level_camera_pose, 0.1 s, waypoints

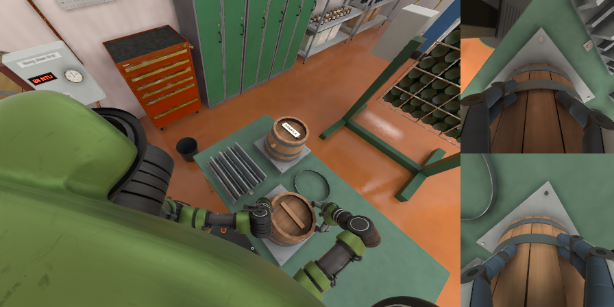R 393 789 109, -20 98 0, 7 2 -100, 63, tips 0 -41 145, 12 39 147, -12 40 146. L 163 791 127, 19 98 -3, 22 -2 97, 63, tips 0 40 146, 12 -39 147, -12 -40 147. Base. Camera 919, 0 86 51, 100 0 0
R598697277480598500507502400063t500500500i500500500m500500500 L541698282519598497522498597063t500500500i500500500m500500500 B500500500

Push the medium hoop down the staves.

R598704277479598500507502400062t500501500m500499500 L541704282520598497523498597063t500499500
